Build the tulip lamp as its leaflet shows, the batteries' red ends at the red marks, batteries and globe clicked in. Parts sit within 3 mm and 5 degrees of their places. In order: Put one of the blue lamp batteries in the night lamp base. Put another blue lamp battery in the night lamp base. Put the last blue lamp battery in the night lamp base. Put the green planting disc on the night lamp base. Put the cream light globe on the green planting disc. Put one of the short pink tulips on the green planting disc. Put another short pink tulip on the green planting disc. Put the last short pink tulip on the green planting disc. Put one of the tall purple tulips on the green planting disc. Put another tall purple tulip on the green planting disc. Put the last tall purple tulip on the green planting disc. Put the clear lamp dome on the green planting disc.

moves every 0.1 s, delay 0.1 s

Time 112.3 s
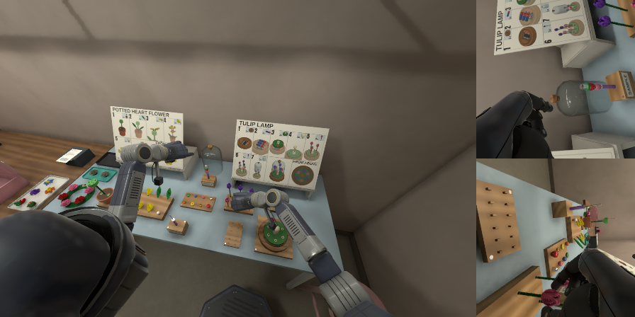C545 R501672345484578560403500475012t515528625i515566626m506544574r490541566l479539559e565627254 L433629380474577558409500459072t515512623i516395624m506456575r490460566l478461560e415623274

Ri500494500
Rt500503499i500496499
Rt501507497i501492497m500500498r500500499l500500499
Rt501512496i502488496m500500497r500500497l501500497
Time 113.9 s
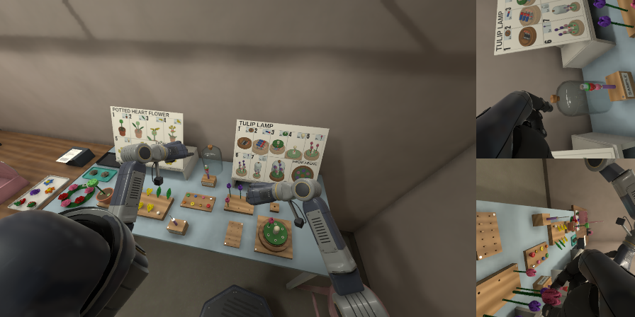C545 R520639333484578560403499475009t515529624i516563625m507544564r490542556l479541552e571630246 L433629380474577558409500459072t515512623i516395624m506456575r490460566l478461560e415623274

R543492474499500501500
R544502474
R542513475
R539523477499500500500
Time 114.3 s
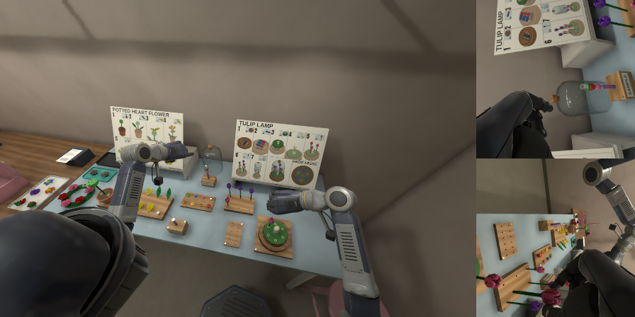C545 R538639322483578560403498475010t515529624i516563625m507545563r490542556l478542551e569633234 L433629380474577558409500459072t515512623i516395624m506456575r490460566l478461560e415623275

R531532481
R523537485
R514533491499500500500
R507525496
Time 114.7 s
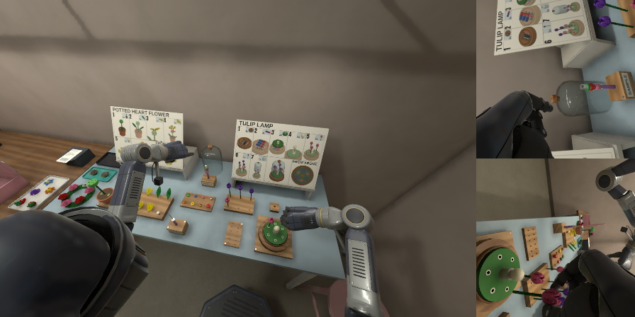C545 R548654316483578560403497475010t515529624i516563625m507545563r490542556l478542551e563635226 L433629380474577558409500459072t515512623i516395624m506456575r490460566l478461560e415623275

R503514498
hold
hold
hold
R500504499
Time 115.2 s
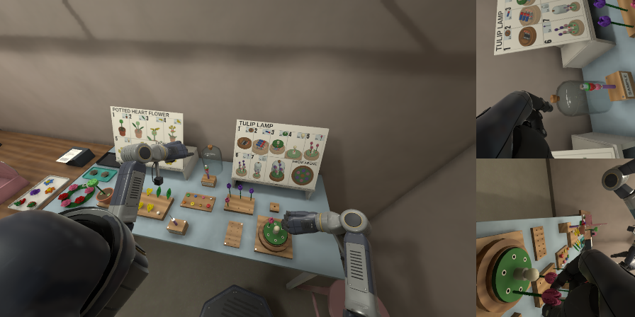C545 R549657316483579559403497475010t515529624i516563625m507545563r490542556l478542551e562635226 L433629380474577558409500459072t515512623i516395624m506456575r490460566l478461560e415623275

R500509499
R499509499
R500507499
R500504499
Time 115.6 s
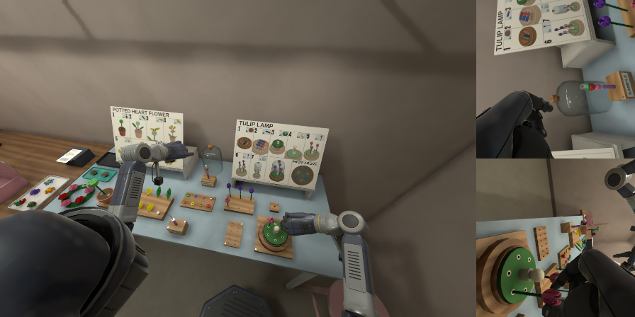C545 R549661316483579559403497475010t515529624i516563625m507545563r490542556l478542551e561635225 L433629380474577558409500459072t515512623i516395624m506456575r490460566l478461560e415623275

hold
hold
R500504499t501509498i501492498r500501500
R499508499499500500500t500503499i500497499
R499506499t500499500i500501500r500499500
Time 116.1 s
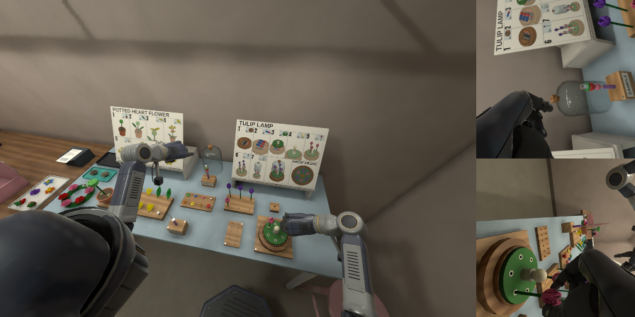C545 R549663316483579559403497475010t515529624i515563625m507545563r490543556l478542551e561635225 L433629380474577558409500459072t515512623i516395624m506456575r490460566l478461560e415623275

Rt500498500i500502500r500499500
Rt500497500i500503500
R500498498t500496500i500504500
R500489499t501496500i500505500m500499505r500500503l500499504
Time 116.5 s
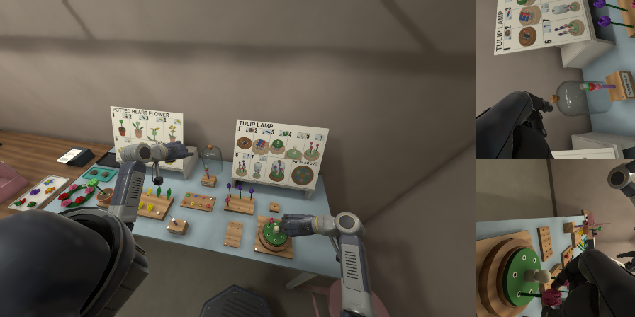C545 R548664316483579558403497475015t514526624i515567625m507545563r490542556l478542551e561635225 L433629380474577558409500459072t515512623i516395624m506456575r490460566l478461560e415623275

R498478500m500498507r500499503l500499503
R489474505500498500500m500499508r500499507l501498506
R477476511500497500500t500499500m500500506l500500503
R465482518501496500500m500500502l500500503e517495520
